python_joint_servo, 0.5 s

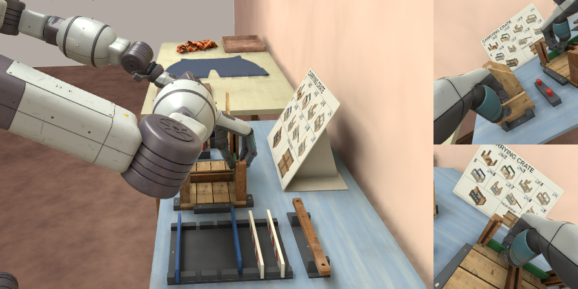R joints 89 12 -82 88 20 -88 88, 770 132 49, 5 -1 -100, 97 -23 5, 1, tips 22 47 153, 29 69 155, 6 69 154. L joints 75 76 -67 106 54 -30 29, 709 431 85, 14 -4 -99, -95 26 -14, 2, tips 22 -47 153, 30 -69 154, 6 -70 154. Torso joints 408. Base. Camera 353 -1053 623, 27 88 -38, 95 -30 -3
right.servo_j([1.549, 0.210, -1.430, 1.541, 0.348, -1.538, 1.542])
right.gripper.move(0.001)
right.move_thumb(0.022, 0.047, 0.153)
right.move_index(0.029, 0.069, 0.155)
right.move_middle(0.006, 0.069, 0.154)
left.servo_j([1.302, 1.328, -1.168, 1.842, 0.934, -0.526, 0.498])
left.gripper.move(0.002)
left.move_thumb(0.022, -0.047, 0.153)
left.move_index(0.030, -0.069, 0.154)
left.move_middle(0.006, -0.070, 0.154)
torso.move(0.408)
base.move(0.000, 0.000, 0.000)

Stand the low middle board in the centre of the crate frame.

right.servo_j([1.550, 0.211, -1.429, 1.542, 0.349, -1.539, 1.541])
right.gripper.move(0.003)
right.move_thumb(0.022, 0.046, 0.153)
right.move_index(0.029, 0.070, 0.155)
right.move_middle(0.006, 0.070, 0.154)
left.servo_j([1.334, 1.355, -1.144, 1.879, 0.992, -0.573, 0.469])
left.gripper.move(0.000)
left.move_thumb(0.023, -0.062, 0.147)
left.move_index(0.030, -0.059, 0.151)
left.move_middle(0.006, -0.065, 0.152)
